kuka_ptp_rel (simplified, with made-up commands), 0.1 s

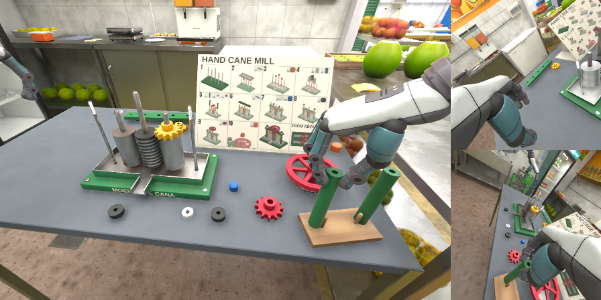R joints 125 66 -64 133 101 -71 6, 551 -144 161, 0 -1 -100, 45 89 -1, 14, tips 22 41 153, 34 74 154, 8 77 155. L joints -18 92 79 98 97 -75 -5, 673 602 214, 1 1 -100, -97 26 -1, 62, tips 21 -17 153, 34 -99 155, 9 -99 154. Torso joints 236. Base. Head 8 36. Camera 278 11 398, 80 11 -59, 13 -99 0

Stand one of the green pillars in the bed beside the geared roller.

R: PTP_REL {A1 1.95, A2 -1.12, A3 0.45, A4 -0.99, A5 1.15, A6 -1.41, A7 1.11}
R: GRIP(0.0)
